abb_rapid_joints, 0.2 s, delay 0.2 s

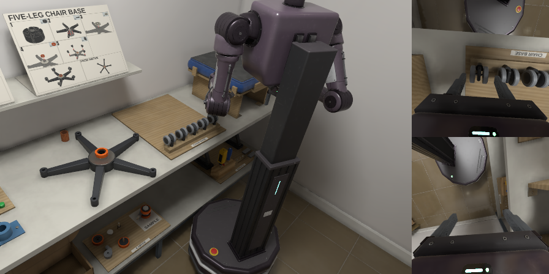R joints -41 2 -5 128 34 -87 46, 239 -246 176, 0 0 -100, 96 26 0, 110. L joints -3 3 -27 91 -17 -86 65, 378 50 107, 0 0 -100, -36 93 0, 65. Torso joints 899. Base. Camera -845 812 961, 70 -42 -58, -43 -89 13
T_ROB_R: MoveAbsJ [-40.7,2.1,-4.8,128.5,34.3,-87.2,45.5], vmax, fine, tool0;
T_ROB_R: g_MoveTo 110.0;
T_ROB_L: MoveAbsJ [-3.4,2.9,-27.0,90.8,-16.8,-86.2,64.9], vmax, fine, tool0;
T_ROB_L: g_MoveTo 65.3;
Set_torso [899.4];
Set_base [0.0,0.0,0.0];

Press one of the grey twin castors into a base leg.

T_ROB_L: MoveAbsJ [-2.8,3.1,-27.8,88.7,-16.3,-84.6,65.2], vmax, fine, tool0;
Set_base [0.0,-0.1,0.0];
